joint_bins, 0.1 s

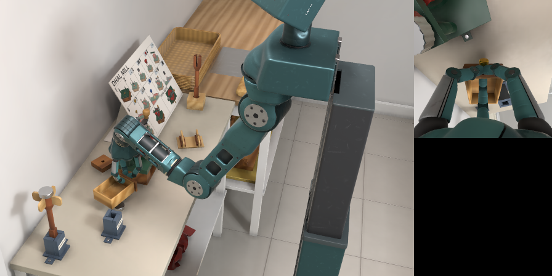R joints 14 22 94 -24 -84 -147, 519 -154 92, -2 0 -100, -62 79 1, 6, tips 0 -6 149, 6 4 148, -17 10 153. Torso joints 708. Base. Camera -33 1108 1229, 18 -79 -58, -97 -25 4

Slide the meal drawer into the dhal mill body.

131 123 139 121 116 132 45 128 128 128 128 128 128 128 128 128 128 128 128 128
